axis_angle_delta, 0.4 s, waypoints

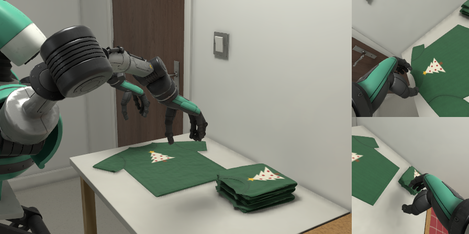R 486 -229 203, -1 0 -100, 100 -1 -1, 57, tips 15 12 125, 21 83 126, 4 85 125, -12 85 122, -27 83 111. L 537 156 156, 0 0 -100, -100 1 0, 56, tips 15 -13 124, 21 -84 126, 4 -85 125, -12 -85 122, -27 -85 110. Base. Camera -91 -1097 593, 51 80 -30, 84 -54 1

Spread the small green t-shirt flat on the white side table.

right position: 2.1 8.8 -12.8; rotation: 0.31 -0.72 -0.62 0.8; gripper: 6.0; thumb: 0.0 -0.3 0.0; index: 0.0 0.1 0.0; middle: 0.0 0.0 0.0; ring: 0.0 0.0 0.0; little: -0.1 0.4 -0.1
left position: -2.3 2.1 -9.1; rotation: -0.11 0.06 -0.99 0.5; gripper: 6.0; thumb: 0.0 0.4 0.0; index: 0.0 -0.1 0.0; middle: 0.0 0.1 0.0; ring: 0.0 0.0 0.0; little: -0.1 -0.2 -0.1
base: 0.0 0.0 0.0
